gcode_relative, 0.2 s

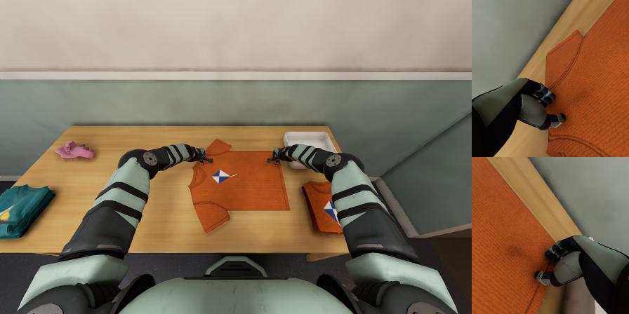R 669 -226 14, 1 1 -100, 100 1 1, 33, tips 13 16 105, 18 62 106, 3 61 105, -10 62 102. L 666 188 13, 0 -1 -100, -100 0 0, 32, tips 12 -17 104, 17 -61 105, 3 -62 105, -10 -62 102. Base. Head 0 52. Camera 131 0 734, 61 0 -79, 0 -100 0

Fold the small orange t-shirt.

T1 G91 G1 X-0.5 Y-0.1 Z-4.0 A0.0 B0.0 C0.0 S32.8
T2 G91 G1 X-0.3 Y0.0 Z-3.1 A0.0 B0.0 C0.0 S31.6
